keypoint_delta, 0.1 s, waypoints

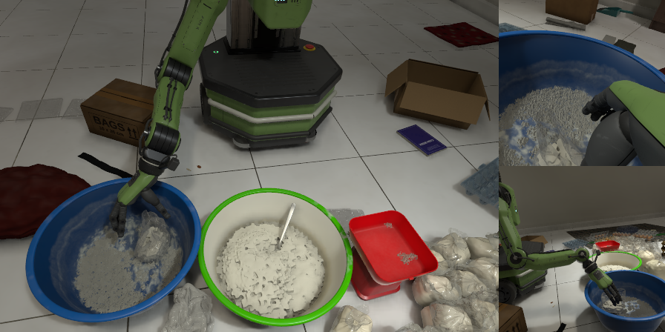R -233 693 489, 19 93 -31, -89 3 -46, 96, tips 15 -12 123, 21 106 124, 4 106 125, -13 107 122. Camera 794, 4 70 72, 100 -5 0

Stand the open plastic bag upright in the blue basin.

R498442511496502492493497499t500500500i500500500m500500500r500500500
